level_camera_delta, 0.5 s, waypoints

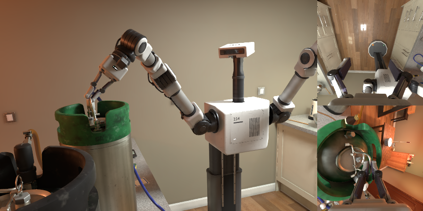R -212 104 747, -62 71 -34, -66 -70 -25, 6. L 796 113 932, 0 100 0, -97 0 -25, 96. Camera 1680, -1 19 98, 100 6 0

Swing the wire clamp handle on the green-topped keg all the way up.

R486504495498500506494 L501500500500500500500
